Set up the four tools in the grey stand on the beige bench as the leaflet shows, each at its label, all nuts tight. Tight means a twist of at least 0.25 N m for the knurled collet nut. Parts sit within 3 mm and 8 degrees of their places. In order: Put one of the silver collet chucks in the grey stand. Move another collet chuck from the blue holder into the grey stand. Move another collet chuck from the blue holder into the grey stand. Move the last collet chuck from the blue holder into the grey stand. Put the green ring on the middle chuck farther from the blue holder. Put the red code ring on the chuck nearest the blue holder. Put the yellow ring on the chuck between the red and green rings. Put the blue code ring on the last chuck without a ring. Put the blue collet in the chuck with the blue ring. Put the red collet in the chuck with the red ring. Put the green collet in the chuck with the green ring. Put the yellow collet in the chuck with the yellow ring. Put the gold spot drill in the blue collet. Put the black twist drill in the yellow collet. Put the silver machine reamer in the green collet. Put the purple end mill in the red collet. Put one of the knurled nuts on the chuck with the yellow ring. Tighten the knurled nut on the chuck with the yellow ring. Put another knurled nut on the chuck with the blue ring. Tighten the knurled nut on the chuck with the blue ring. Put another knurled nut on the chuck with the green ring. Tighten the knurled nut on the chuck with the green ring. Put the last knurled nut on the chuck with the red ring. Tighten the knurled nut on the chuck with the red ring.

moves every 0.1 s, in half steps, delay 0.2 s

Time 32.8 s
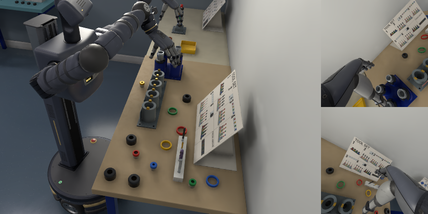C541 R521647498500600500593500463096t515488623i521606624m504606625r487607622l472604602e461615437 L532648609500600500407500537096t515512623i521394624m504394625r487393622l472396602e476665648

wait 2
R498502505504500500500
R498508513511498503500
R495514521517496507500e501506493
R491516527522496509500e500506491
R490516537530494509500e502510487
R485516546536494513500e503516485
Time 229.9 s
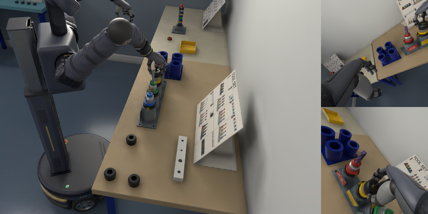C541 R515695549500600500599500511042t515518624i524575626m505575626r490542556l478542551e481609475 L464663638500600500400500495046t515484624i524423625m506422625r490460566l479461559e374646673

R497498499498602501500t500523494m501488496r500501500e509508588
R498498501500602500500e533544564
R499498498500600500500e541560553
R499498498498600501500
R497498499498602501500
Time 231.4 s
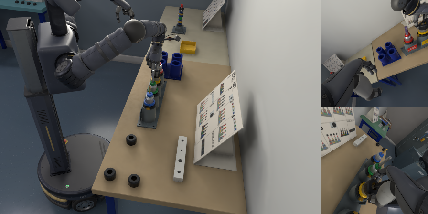C541 R515695549500600500480500402042t515517624i524574626m507575625r490543556l478542551e488621507 L464663638500600500400500495046t515484624i524423625m506422625r490460566l479461559e374646673

R497498499502480499500t499498500i500502500m500502500
R499498498502462499500t499497500i499503500m500503500
R500498500500442500500t499496500i500504500m500504500e491478487
R500500500500422500500t500494500i499506500m500506500r500498503l501498504
R499500498500406500500t500496500m500504500r500497504l500499503e498482454
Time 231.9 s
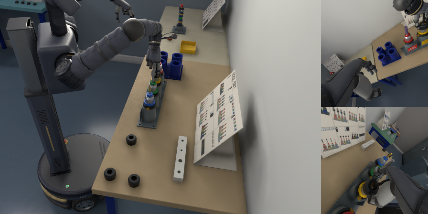C541 R514695549500600500510500401050t515514624i524579626m507579626r490543556l478542551e487618505 L464663638500600500400500495046t515484624i524423625m506422625r490460566l479461559e374646673

R499500498500400500500t500499500r500498507l501498506e512500433
R500500500500400500500e523516418
R502500499500400500500r500500504l500500502
R502500499502400499500l500500502
R498500501502400499500r500500502e500510405
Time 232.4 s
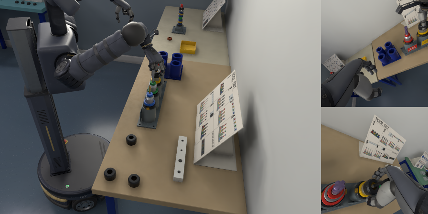C541 R515695549499600500586500449057t515511624i524583626m507583626r490540564l479539557e489618487 L464663638500600500400500495046t515484624i524423625m506422625r490460566l479461559e374646673

R497500499500400500500l501499502
R499500498500400500500e497530398
R501500497501400502500
R501500497501406502500l500500501e492540416
R502500499503414501500
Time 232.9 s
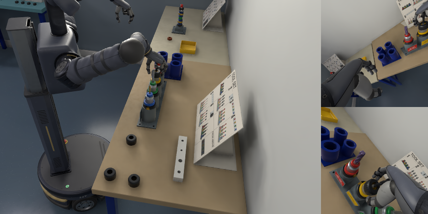C541 R514695549500600499591501541057t515511624i524583626m507583626r490540566l479539559e489624461 L464663638500600500400500495046t515484624i524423625m506422625r490460566l479461559e374646673

R503500501503418501500
R503500501501422502500
R502502499501426502500e513560477
R502502499501424502500e525588487
R502500499500420500500e530600502
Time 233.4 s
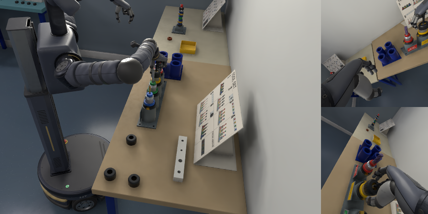C541 R514695549500600499537501593057t515511624i524583626m507583626r490540566l479539560e490637449 L464663638500600500400500495046t515484624i524423625m506422625r490460566l479461559e374646673

R502502499500416500500e531584525
R502502499501406502500
R501500502501400502500
R499500503500398500500
R498500501500398500500e526512585
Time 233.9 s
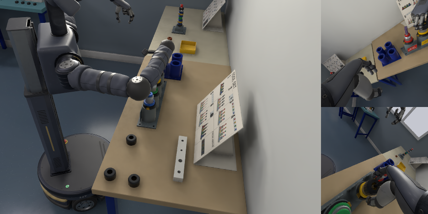C541 R514695549500600500456500590057t515511624i524583626m507583626r490540566l479539560e498657457 L464663637500600500400500495046t515484624i524423625m506422625r490460566l479461559e375646673

R500500500500398500500e521494593
R500500500499398498500e516484595
R501500502499398498500
R501500502497400499500e501480589
R500502500496402497500e492446581
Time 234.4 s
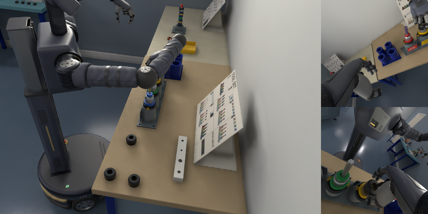C541 R514695549499600502401499515057t515511624i524583626m507583626r490540566l479539560e503657481 L464663638500600500400500495046t515484624i524423625m506422625r490460566l479461559e374646673

R500498500498410496500e482414570
R500496500498428496500e478420554
R501496497499450498500e483446536
R501500497497476499500
hold
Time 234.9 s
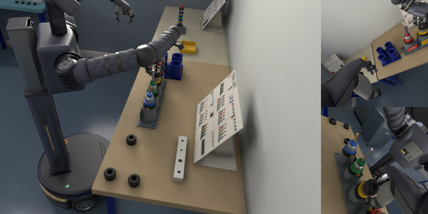C541 R514695549500600501417500444057t515511624i524583626m507583626r490540566l479539560e500641497 L464663638500600500400500495046t515484624i524423625m506422625r490460566l479461559e375646673

R502500499500500500500
R500500500
hold
hold
R500500500500502500500t500503500i500498500m500497500
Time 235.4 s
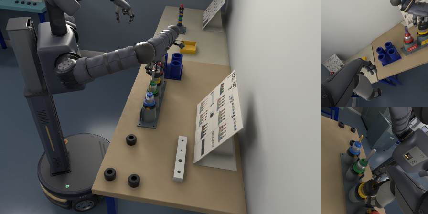C541 R514695549500600500418500442057t515511624i524583626m507583626r490540566l479539560e499640497 L464663638500600500400500495046t515484624i524423625m506422625r490460566l479461559e374646673

R500500500500506500500t500505500i500495500m500495500
R500500500500508500500t500505500m500495500
R500500500500510500500t500505500i500495500m500494500
R500500500500512500500t500504500i500495500m500494500
R499500498500518500500t500499500i500495500m500494500
R499500498500534500500t501500500i500499500m500499500
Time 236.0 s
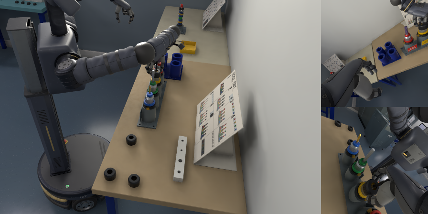C541 R514695549500600500415500448046t515515624i524577626m507576626r490540566l479539560e500641496 L464663638500600500400500495046t515484624i524423625m506422625r490460566l479461559e374646673

R502500499500554500500t502509499i500496499m499496498r500500499l500500499e501496468
R502500499500576500500t502520497i499493498m499493497r500500497l501500497
R502500499502592499500t503525495i499490498m499488496e501492428
R501500497502600499500i499490498r500500497l501501497e499500411
R499500498500602500500t503523495i499488498m500487497r500500497l501501497e498522400
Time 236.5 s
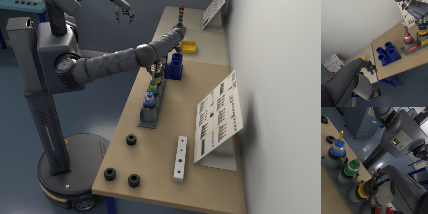C541 R514695549500600500400500495043t514516624i524575625m506575625r490540564l479539558e500640485 L464663638500600500400500495046t515484624i524423625m506422625r490460566l479461559e374646673

R499498498500602500500
R499498498500602500500t503524495m500488497r500500497l500500498
R498500496502602499500
R498498496502602499500r500501497l500500498e461464421
R498500496502598499500
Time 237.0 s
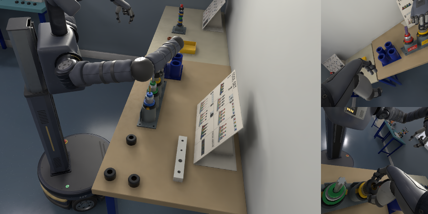C541 R515695549500600499438501579042t514517624i524575625m506575625r490540560l479540554e496641460 L464663638500600500400500495046t515484624i524423625m506422625r490460566l479461559e374646673

R497500499502594499500e456432462
R497498499500586500500t504523495r500501498l500501499
R497500499500578500500e452400520
R496500500499572498500
R496498500499564498500t505524495r499502499l500501499
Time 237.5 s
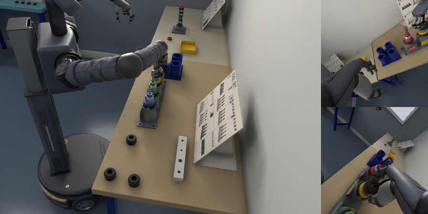C541 R515695549499600500521500598042t513517624i524575625m506575626r490541557l478540552e485622454 L464663637500600500400500495046t515484624i524423625m506422625r490460566l479461559e374646673

R497498499500556500500e452420563
R497498499498552501500e469454545
R497500499497552499500e484474535
R496500500499564498500e502494526
R496500500499576498500e521512523
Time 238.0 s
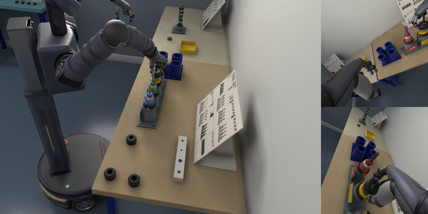C541 R515695549499600500570501572042t514517624i524575625m506575626r489543556l478542551e475604468 L464664638500600500400500495046t515484624i524423625m506422625r490460566l479461559e375646673

R496500502499584498500e536526531
R496500502497594499500e545536547
R498498501498600501500
R498500501498602501500
R497500504497602499500e511510591
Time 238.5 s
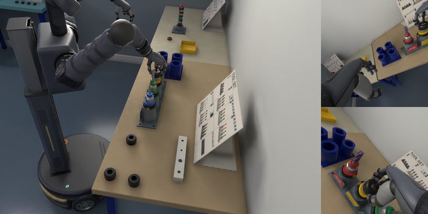C541 R515696548499600501600500502042t515517624i524575625m506575626r489543556l478542551e482609479 L464663637500600500400500495046t515484624i524423625m506422625r490460566l479461559e374646673

R497498504497602499500e536546569
R499500503500602500500e542560555
R500500500500602500500
R500498500498602501500
R501500502498602501500
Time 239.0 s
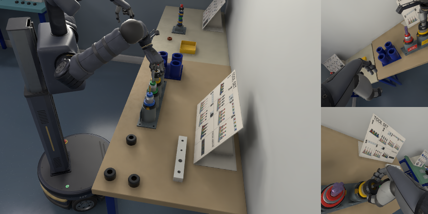C541 R514696548500600501559501419042t515517624i524575625m506574626r489543556l478542551e489618497 L464663637500600500400500495046t515484624i524423625m506422625r490460566l479461559e374646673

R501500502498590501500
R500500500498568501500e494504532
R502498499500544500500e480480531
R500498500500520500500
Rt502523495i498488498
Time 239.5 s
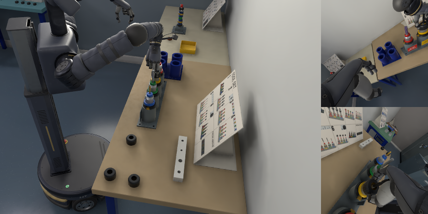C541 R514696549500600500484500401042t515517624i524575625m506574626r489543556l478542551e489621507 L464663638500600500400500495046t515484624i524423625m506422625r490460566l479461559e374646673

hold
hold
hold
R502498499
hold
hold
